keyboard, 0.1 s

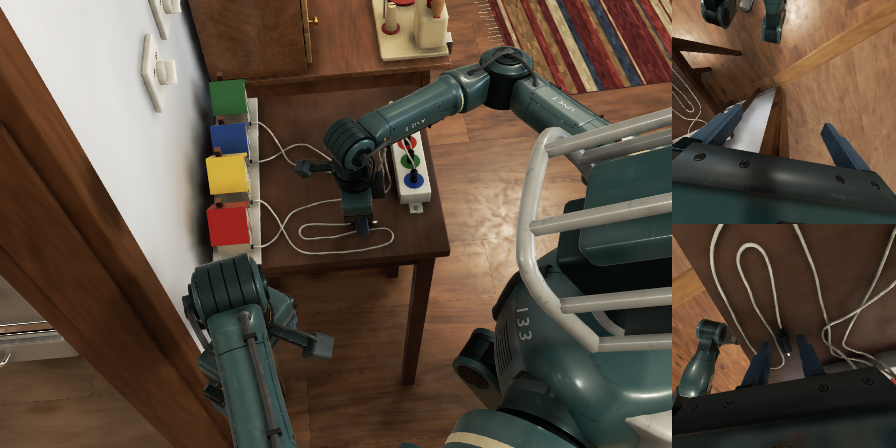R 4 983 633, 9 100 1, -2 -1 100, 36. L -124 764 279, 0 100 0, -52 0 -85, 110. Base. Camera 1769, -4 84 53, 100 4 0

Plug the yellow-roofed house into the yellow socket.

R> f2
